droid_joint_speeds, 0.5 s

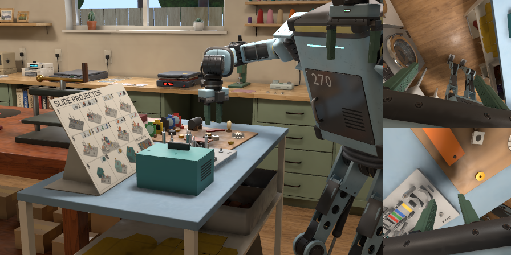R joints 69 77 -59 129 78 -88 -53, 352 -352 917, 0 1 -100, -97 -23 0, 43. L joints 143 68 -86 122 -59 111 -110, 333 313 1198, 0 0 -100, 15 -99 0, 110. Torso joints 458. Base. Camera 1175 1206 1282, -42 -88 -22, -90 43 0

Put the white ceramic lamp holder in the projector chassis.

[-0.31, 0.69, -0.15, -0.01, 0.08, 0.68, -0.08, 0.61, 0.00, 0.00, 0.00, 0.00, 0.00, 0.00, 0.00, 0.00, 0.000, 0.000, 0.000, 0.000]
